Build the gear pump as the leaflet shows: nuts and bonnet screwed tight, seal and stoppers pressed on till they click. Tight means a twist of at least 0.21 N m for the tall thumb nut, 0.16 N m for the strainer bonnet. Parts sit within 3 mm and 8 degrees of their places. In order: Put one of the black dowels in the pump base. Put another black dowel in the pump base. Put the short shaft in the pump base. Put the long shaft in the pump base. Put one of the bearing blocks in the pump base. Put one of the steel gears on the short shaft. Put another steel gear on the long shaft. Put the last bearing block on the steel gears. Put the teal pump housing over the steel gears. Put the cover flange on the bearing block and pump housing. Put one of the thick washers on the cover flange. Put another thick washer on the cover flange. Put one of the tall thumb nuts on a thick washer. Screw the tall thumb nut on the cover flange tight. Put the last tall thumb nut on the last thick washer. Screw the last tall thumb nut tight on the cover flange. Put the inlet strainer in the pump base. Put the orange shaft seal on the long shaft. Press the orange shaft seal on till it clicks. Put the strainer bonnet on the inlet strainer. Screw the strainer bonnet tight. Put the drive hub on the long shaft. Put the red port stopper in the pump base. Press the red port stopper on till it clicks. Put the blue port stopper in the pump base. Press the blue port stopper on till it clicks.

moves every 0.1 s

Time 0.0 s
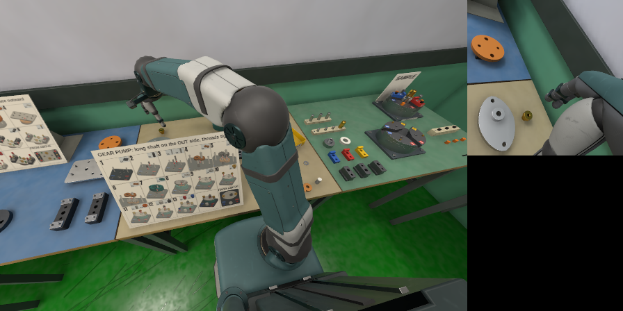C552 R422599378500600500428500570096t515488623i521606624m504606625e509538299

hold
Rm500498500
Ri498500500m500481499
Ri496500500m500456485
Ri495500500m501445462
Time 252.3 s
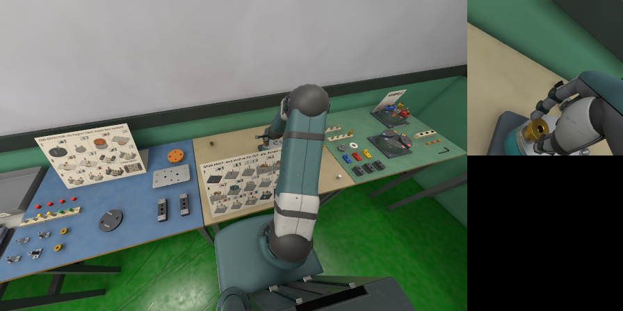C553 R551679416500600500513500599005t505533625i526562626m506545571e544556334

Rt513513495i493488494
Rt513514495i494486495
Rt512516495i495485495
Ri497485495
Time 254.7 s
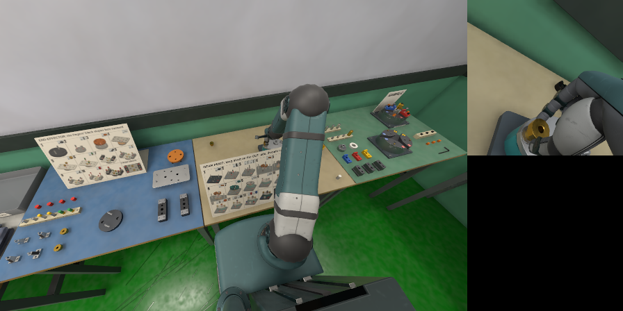C553 R551679416500600500513500599010t510529625i517565626m506545571e544556335

Rt505498500i497503500
Rt504495500i499506500
Rt502495500i500506500
Rt495497500i505503500
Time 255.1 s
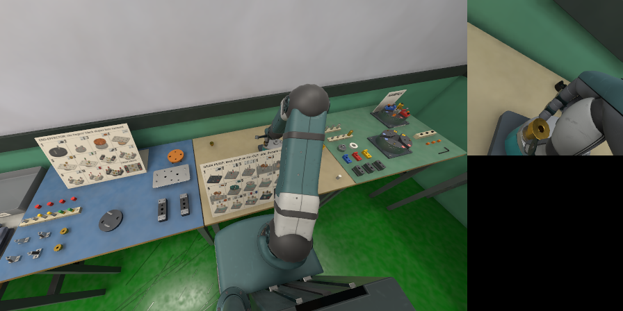C552 R551679416500600500513500599018t514525625i516571626m506545571e544556335

Rt488502500i512498500
Rt485506500i515493500
Rt488509500i511492500
Rt497510500i503491499
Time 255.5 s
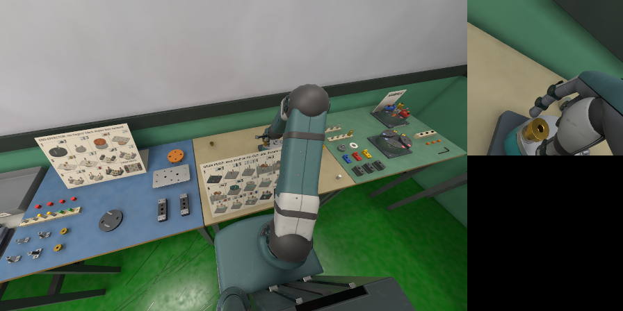C553 R551679416500600500513500599009t498530625i531564626m506545571e544556335

Rt507514499i495487497
Rt513516498i492484495
Rt514510499i493488496
Ri494489496
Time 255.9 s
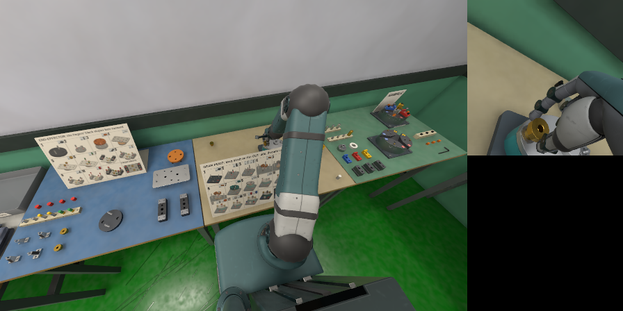C553 R551679416500600500513500599002t502535625i528560625m506545571e544556335

Rt514509498i494489496
Rt514510497i494489495
Rt515511497i493488495
Rt515512496i493488495
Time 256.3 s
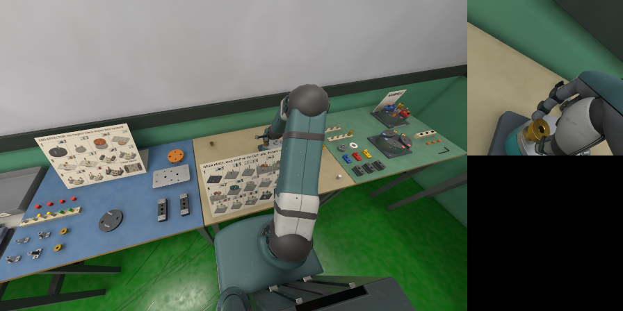C553 R551679416500600500513500599006t503533624i524562625m506545571e544556335

Rt516513496i494487495
Rt516515495i495487495
hold
Rt509498500i496503500
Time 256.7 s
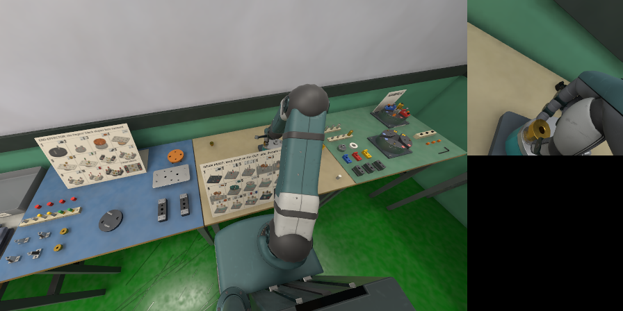C553 R550679416500600500513500599010t508530624i517565625m506545571e544556335

Rt507495500i497505500
Rt505494500i498506500
R502500500500500500500t498497500i503503500
R501500500t491500500i510500500
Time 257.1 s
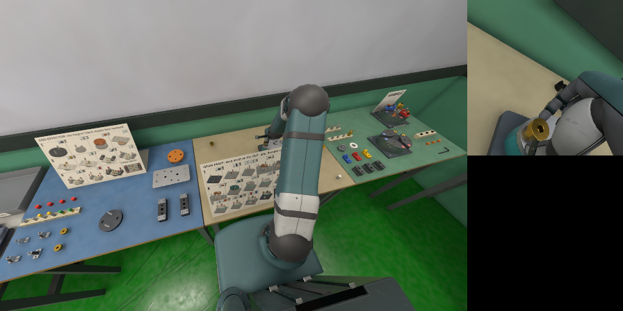C553 R551679416500600500513500599018t512524624i517571626m506545571e544556335

Rt485505500i514495500
Rt486508500i514493500
Rt493509500i507492499
Rt503512500i498489498
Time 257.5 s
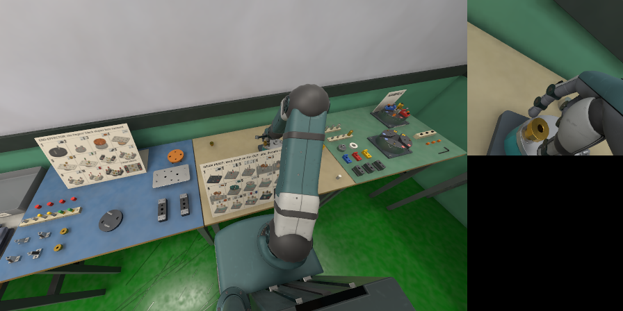C553 R551679416500600500513500599006t498532625i532563625m506545571e544556335

Rt511516499i492484496
Rt513515498i492485496
Rt514509499i494489497
Ri494489496
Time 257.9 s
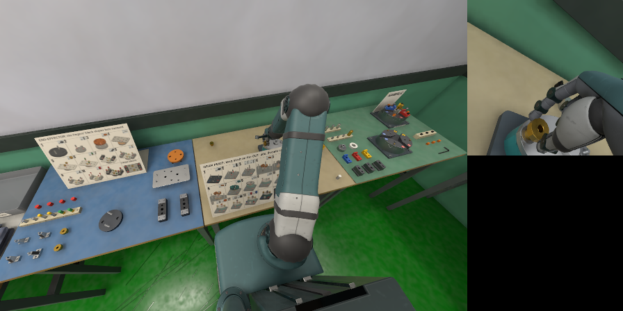C552 R551679416500600500513500599002t501535625i528560626m506545571e544556335

Rt514509498i493489495
Rt515510497i493489495
Rt516511496i493489495
Rt517513496i494488495
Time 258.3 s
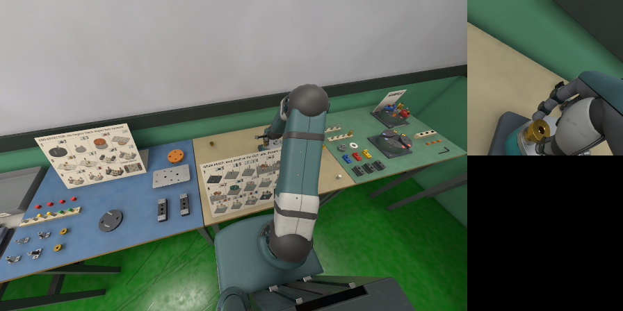C553 R550679416500600500513500599006t503532624i523562625m506545571e544556335

Rt517514496i495487495
Ri495487495
hold
Rt510496501i496505500
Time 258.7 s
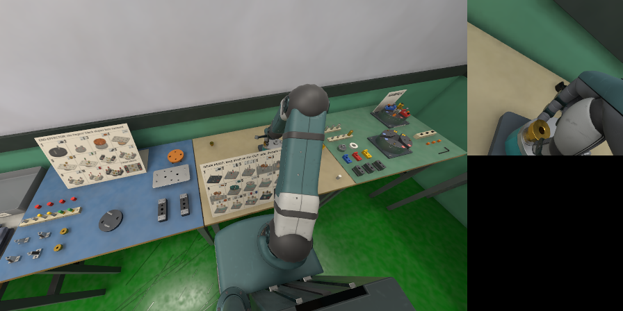C553 R551679416500600500512500599009t506530624i515565625m506545571e544556335

Rt510493500i499507500
Rt506494500i502506500
Rt495498500i507502500
Rt487503500i513497500
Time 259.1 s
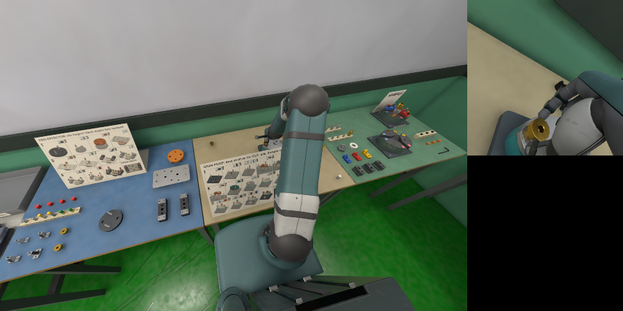C553 R551679416500600500513500599018t510524625i520571625m506545571e544556335

Rt484507500i514493500
Rt489509500i510492500
Rt499511500i501490499
Rt509515499i494486497
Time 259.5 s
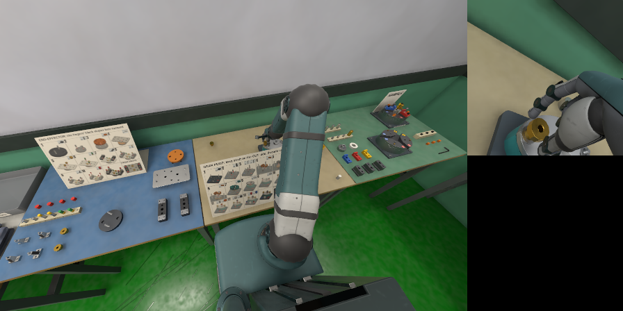C553 R551679416500600500513500599003t499534625i530561625m506545571e544556335

Rt513516498i491484495
Rt514509499i493488496
Ri494489496
Rt514509499
Rt515510497i494489495
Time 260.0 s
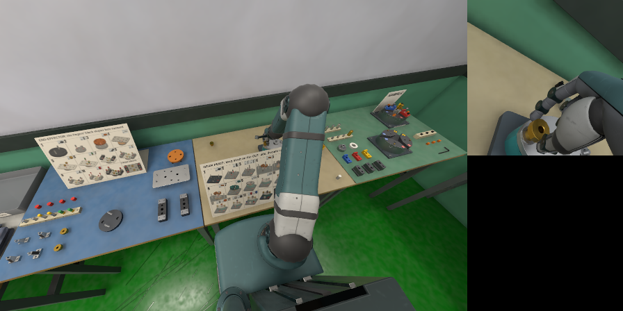C553 R551679416500600500513500599002t501535624i527560625m506545571e544556335

Rt516511497i493489495
Rt517511496i493488495
Rt517512496i494487495
Rt518513496
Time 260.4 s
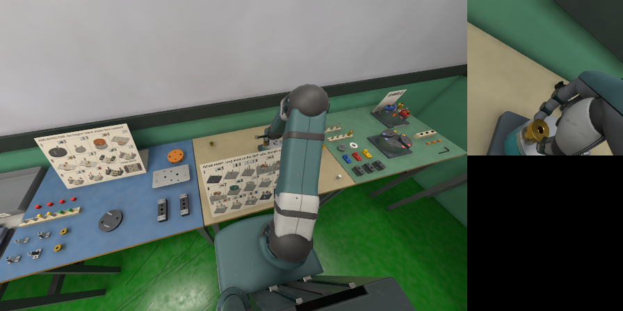C553 R550679416500600500512500599005t502534623i520563625m506545571e544556334

Ri497486495
Rt513511497i498488496
Rt513502500i498497499
Rt511493501i499506500
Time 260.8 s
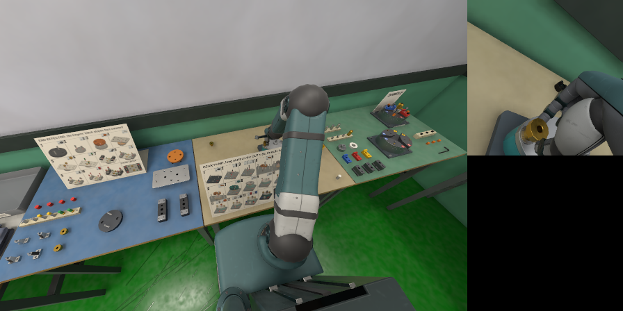C553 R551679416500600500513500599008t504531623i516564625m506545571e544556335

Rt511492502i500507501
Ri500505500
hold
hold
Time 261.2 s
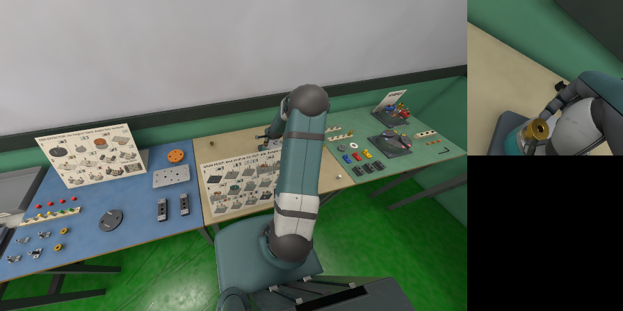C552 R551679416500600500513500599019t515523625i515571625m506545571e544556335

hold
Rm500500501
Rm500499504
hold
R500498500t500496499i499503500m500500502
R500491500m500500501
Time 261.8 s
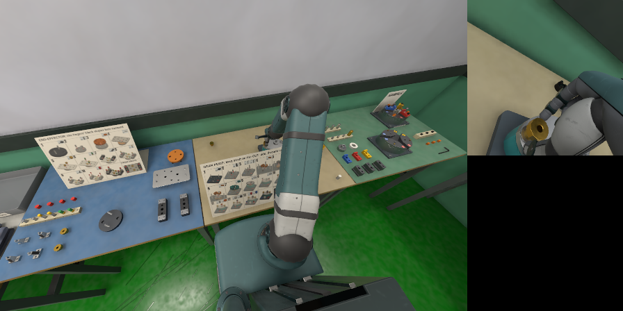C553 R551679416500600500513500599020t515523625i515572625m506544574e544555334

R496483500500499500500i500502500
R482479502500496500500
R466479506500493500500
R453487508500491500500
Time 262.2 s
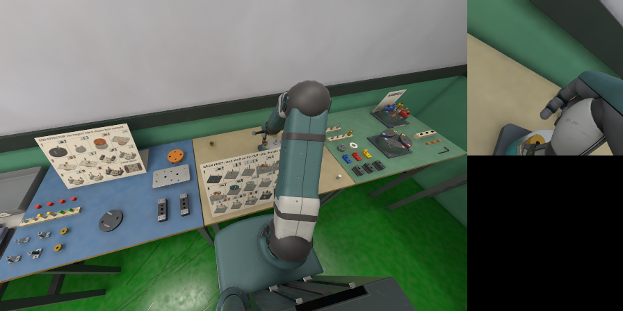C552 R543670417500600500507500600024t515519624i515574625m506544575e541551331

R446495509500490500500
R443500509499489500500
R442502509500489500500
R441504509500490501500
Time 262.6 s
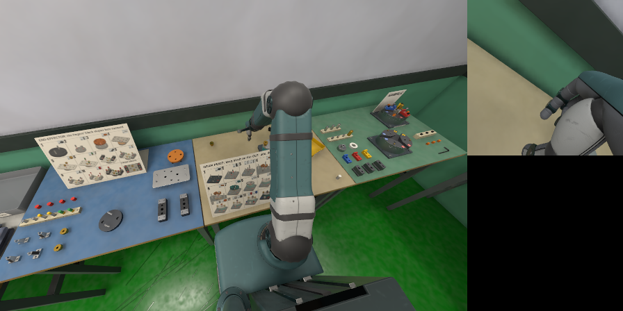C553 R520670421500600500491500600024t515519624i515574625m506544575e531553332

R442506509500490501500
R442507509500490500500
R443509508500491500500
R443511508501491501500
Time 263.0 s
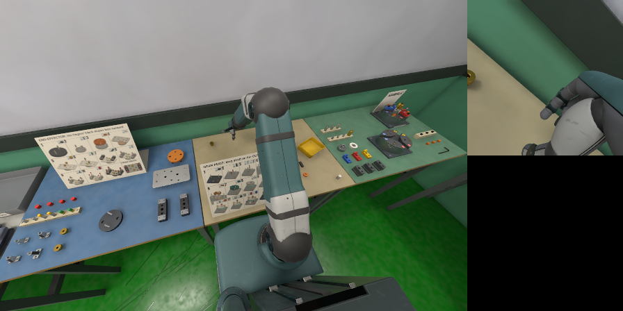C553 R496673425500600499476501597024t515519624i515574625m506544575e521559336

R443512508501491501500
R444514508500492500500
R448517508500492500500
R458521506501494501500
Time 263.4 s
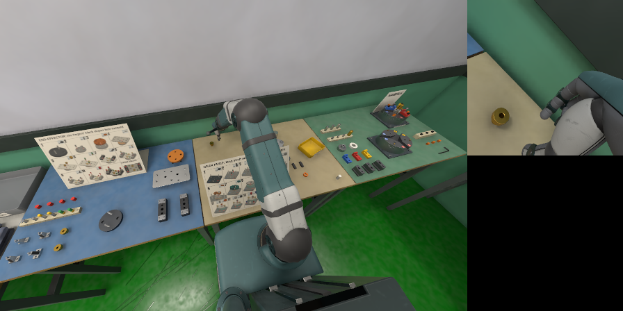C552 R472679429501600499464501593024t515519624i515574625m506544575e510570341

R470520504501496501500
R484512502
hold
hold
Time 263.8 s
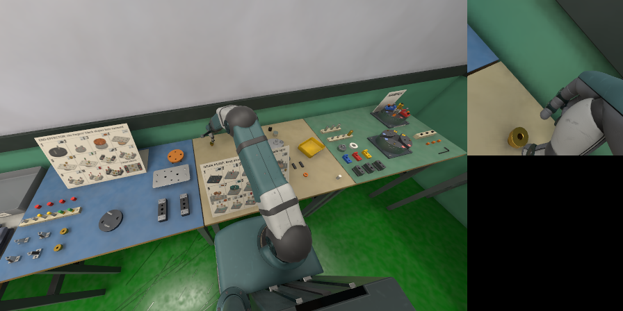C553 R464685430500600500460500592024t515519624i515574625m506544575e506576343

hold
R499515500
R497528500
R498528500
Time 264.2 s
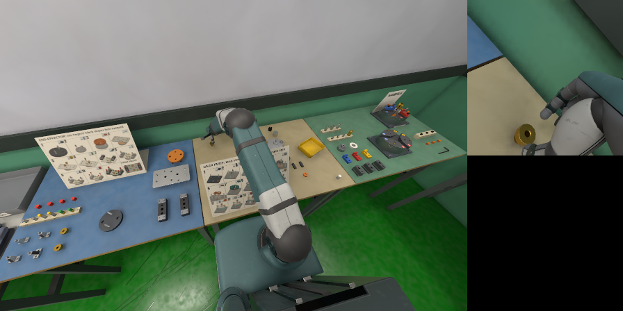C552 R463691430500600500460500592024t515519624i515574625m506544575e505580344

R499519500
R501510499
hold
R500501500
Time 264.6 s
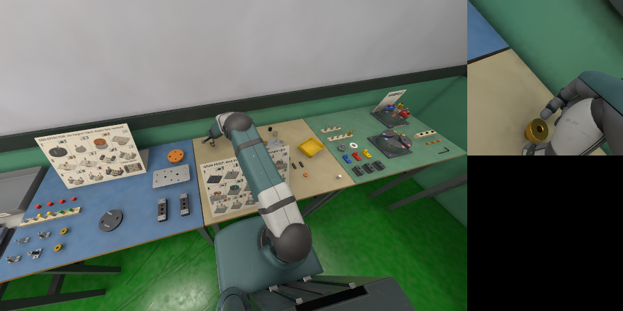C553 R463696430500600500460500592024t515519624i515574625m506544575e504584346

hold
hold
hold
Rt501505500i500495500
hold
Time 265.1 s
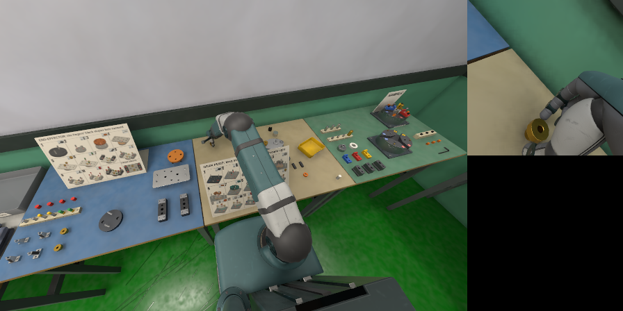C553 R463696430500600500460500592021t515521624i515572625m506544575e504584346

Ri500495500
Rt500503501i500495500
Rt500503501i500495500
Rt500503500i500495500
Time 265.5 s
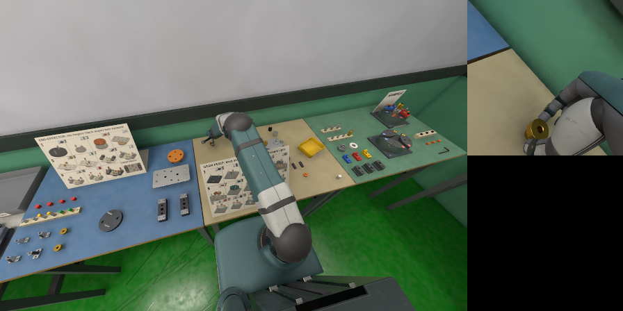C553 R463696430500600500460500592014t516525625i515567626m506544575e504584346

Rt500505500i500499500
Rt500503499i500497499
Rt500506498i501493498m500500498
Rt500510497i501489497m500500497
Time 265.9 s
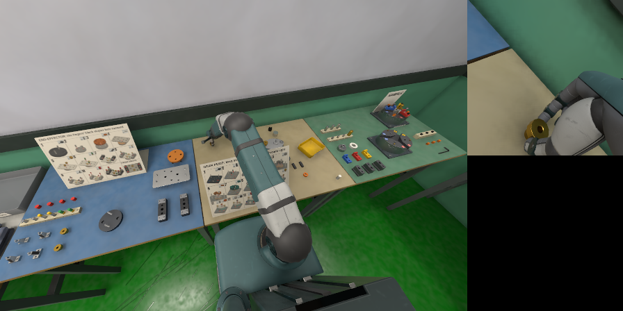C553 R463696430500600500460500592013t515527624i515565625m506544574e504584346

Rt500511497i501489497m500500497
R500499500t501511498m500500497
Rm500500497
Rm500500497
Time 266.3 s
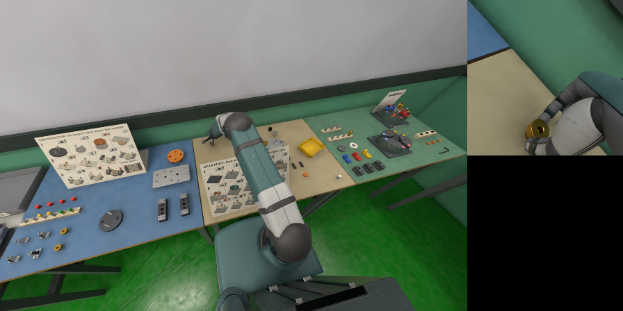C553 R463696430500600500460500592012t515527624i515565625m506544570e504584346

Rm500500497
R500498500
R500494500m500500497
R507485499
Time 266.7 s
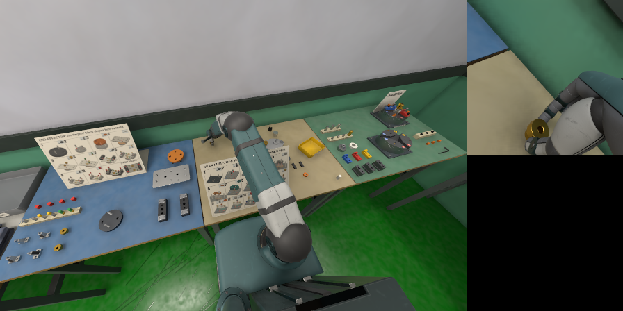C553 R463694430500600500460500592012t515527624i515565625m507544566e505583345

R520473498500503500500m500500497
R533467498500505500500
R543468497500506500500
R548473497499508500500m500501498
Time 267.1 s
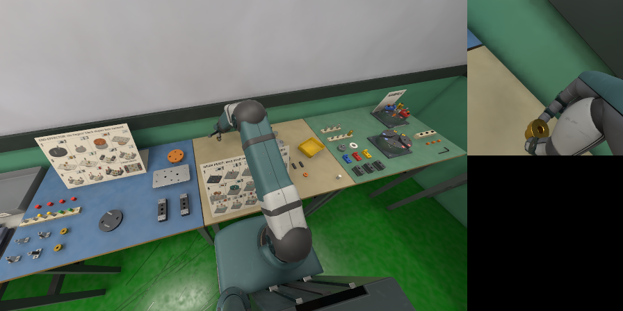C553 R478681429499600501468499595012t515527624i515565625m507544564e511571342

R551476497499508500500
R553478497499508500500
R554479497499509500500
R555481497500509500500
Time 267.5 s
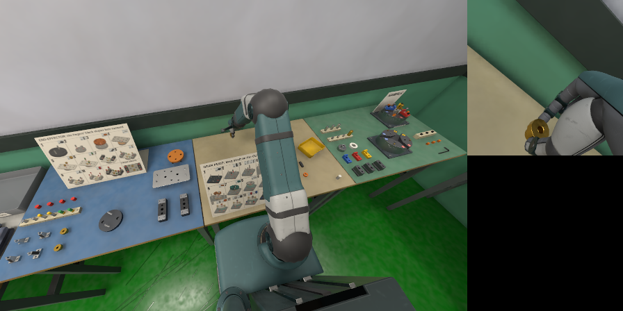C553 R501672427499600500481500598012t515527624i515565625m507545563e522560337

R556482497500509500500
R557483497499510500500
R557485496499510500500
R557487496499510500500
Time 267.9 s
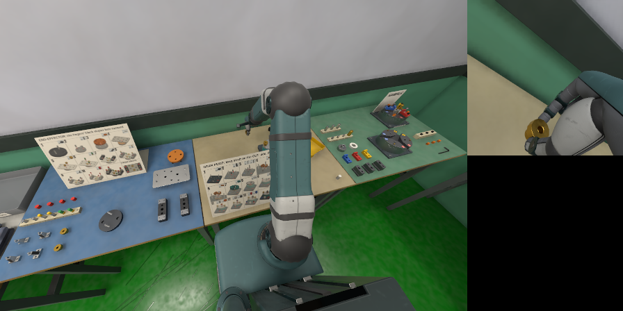C553 R525665426499600500496500600012t515527624i515565625m507545563e532553333

R557488497500510500500
R557490497500510500500
R558493496500510500500
R559495496500510500500
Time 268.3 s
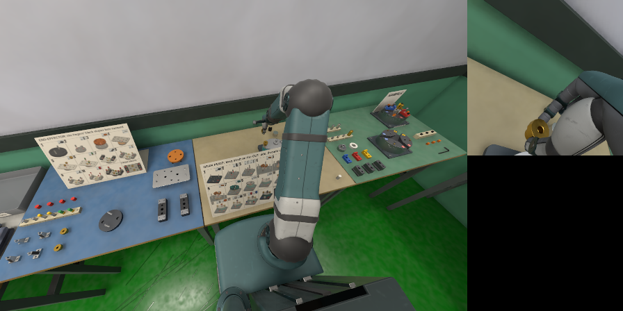C553 R549661424499600500512500599012t515527624i515565625m507545563e541550329

R559498496500510500500
R557505496500510500500
R555514496500510500500
R545523497500508500500
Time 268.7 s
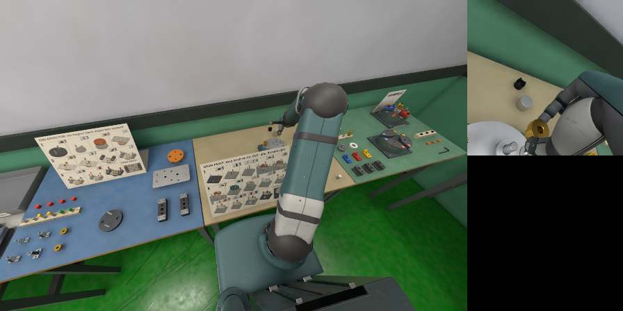C552 R572665423499600500527500596012t515527624i515565625m507545563e551552330

R530529498500505500500
R516525499
R506512499
hold
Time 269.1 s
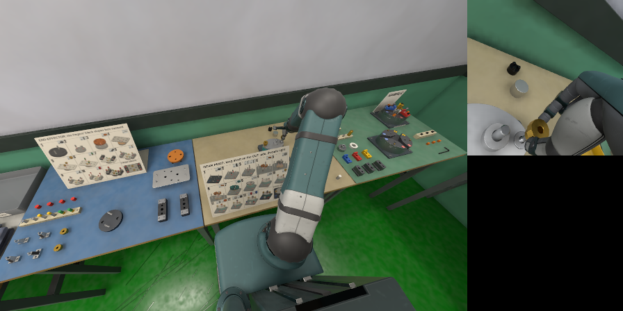C553 R578673422499600500530500595012t515527624i515565625m507545563e555558334

R501499499500500500500
hold
hold
R500504500
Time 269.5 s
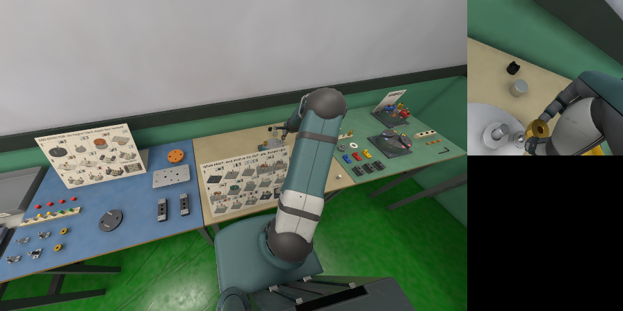C553 R578673422499600500530500595012t515527624i515565625m507545563e555558334

R500509500
R500511501
R500510500
R500506500
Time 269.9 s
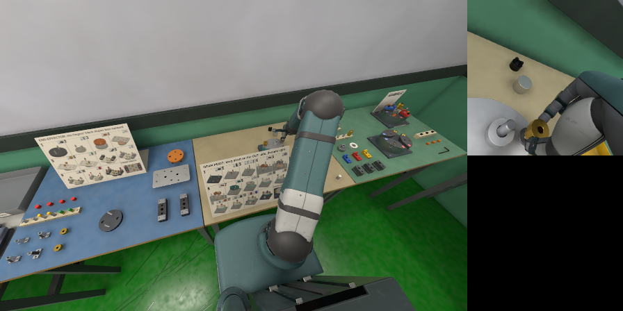C553 R578678422499600500530500595012t515527624i515565625m507545563e556560336

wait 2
Rm500500501
Rt500500499i500500499m500500502
Rt500495500i500505500
Rt496496500i504504500m500500503
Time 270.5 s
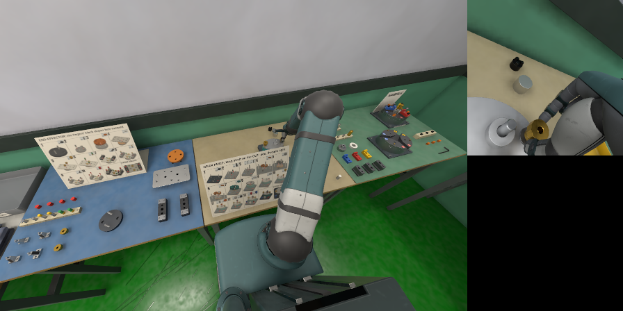C553 R578678423499600500530500595017t515524624i515567625m507545564e556561336

Rt489500500i510501500
Rt485505500i515495500m500500502
Rt486508500i513493500m500500502
Rt494508500i506492500
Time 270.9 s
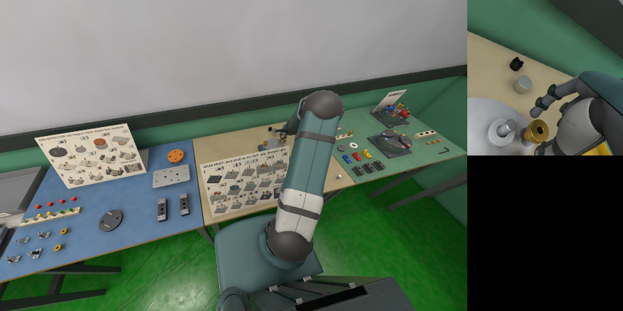C553 R578678423499600500530500595010t498529625i531563625m507545567e556561336

Rt502510500i498490499
Rt509512499i494488497m500500501
Rt511508500i494491498
hold
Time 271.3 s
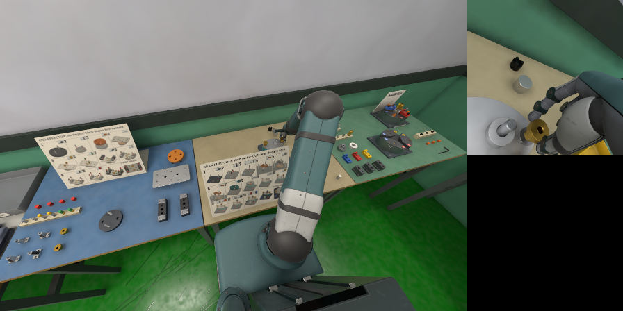C552 R578678423499600500530500595003t501533625i529558625m507545568e556561336

Rt510506499i494493497
Rt510507498m500500501
Rt511507498i494493496
Rt512508497i494493496
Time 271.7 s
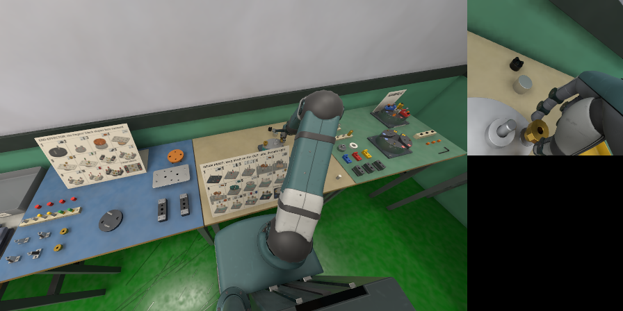C553 R578678423499600500530500595008t505530625i524561625m507545569e556561336

R500500499t512509497i493492496
Rt512510497i494491497
Ri496490497
Rt505500500i497501500
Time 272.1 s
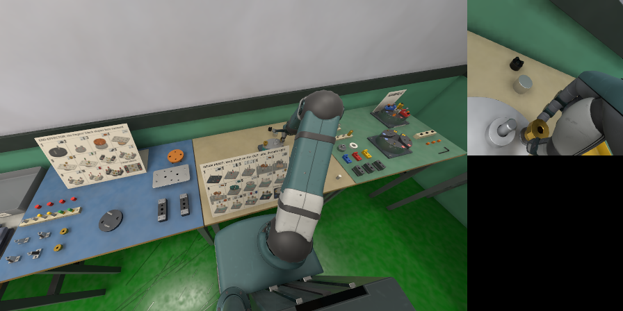C553 R578678422499600500530500595012t513527625i516565625m507545569e556561336

Rt503497500i499503500
Rt501495500i499505500
Rt499496500i502503500
Rt492499500i507501500
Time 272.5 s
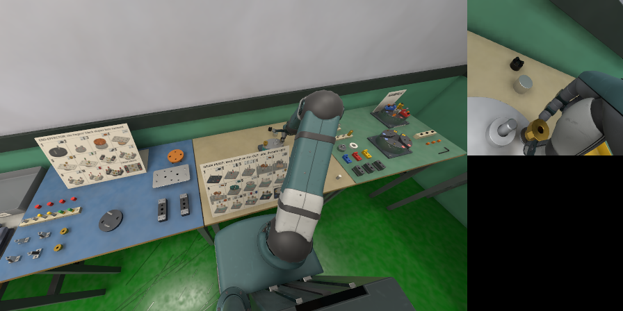C553 R578678422499600500530500595019t514523625i517569625m507545569e556560336

Rt487504500i513496500
Rt485508500i514493500
Rt490509500i509492500
Rt499510500i502491499
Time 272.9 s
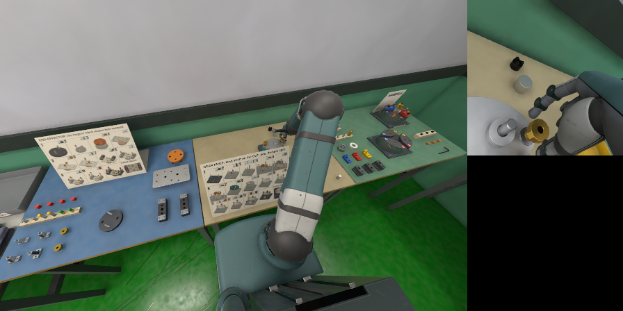C553 R578678422499600500530500595008t498530625i532562625m507545569e556560336

Rt507511499i495489497
Rt510512499i493488497
Rt510507500i494492498
Rt510505499
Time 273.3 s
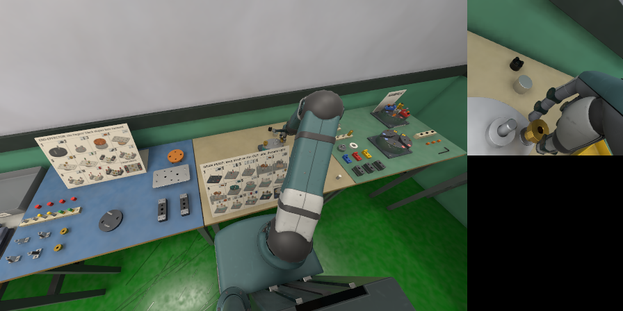C552 R578678422499600500530500595002t502534625i528559626m507545569e556560336

Rt510506499i494493497
Rt511506498i494493496
Rt511508498i493493496
Rt512509497i494492496
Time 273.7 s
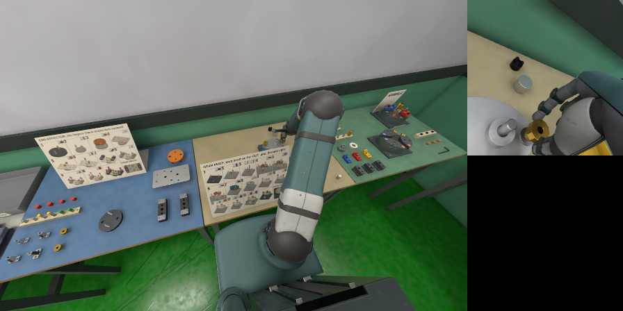C553 R578678422499600500530500595009t506530625i523563625m507545569e556560336

Rt512510497i494491497
Rt511511497i495490497
hold
Rt503498500i498501500
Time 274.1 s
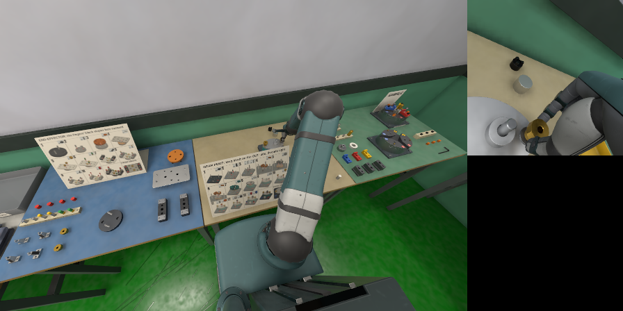C553 R578678422499600500530500595012t514528625i515565625m507545569e556561336

Rt501495500i499504500
Ri500505500
Rt495497500i505503500
Rt489502500i512499500
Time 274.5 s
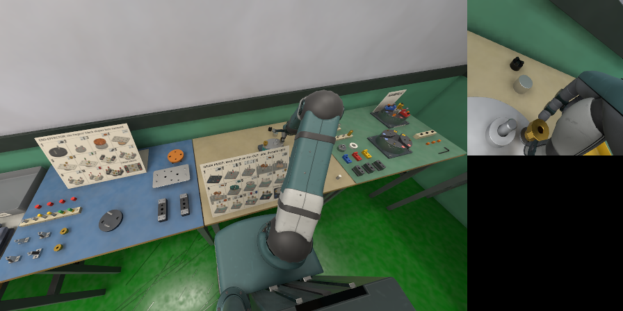C553 R578678422499600500530500595019t512523625i518569626m507545569e556560336

Rt485506500i515494500
Rt487508499i512492499
Rt495509499i504491499
Rt504511499i497490498
